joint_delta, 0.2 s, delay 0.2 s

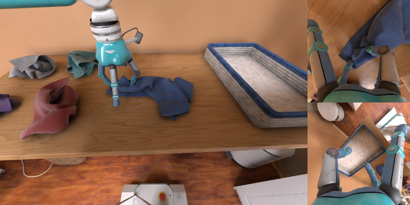R joints 51 95 -39 120 103 -93 -50, 355 -411 232, 1 0 -100, -1 100 0, 47, tips 0 -30 123, 92 0 112, 0 30 123, -96 0 109. L joints 61 31 -67 96 -113 89 -14, 426 98 20, 0 -1 -100, 6 -100 1, 44, tips 0 29 123, 96 0 109, 0 -29 123, -92 0 113. Torso joints 511. Base. Head 0 48. Camera 155 0 233, 67 0 -74, 0 -100 0

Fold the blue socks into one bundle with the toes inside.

R500498500499499499500499t500500500i504500496m500500500r500500500 L495496495492494491496499i499500500m500499499r497500497 B500500500 E500500
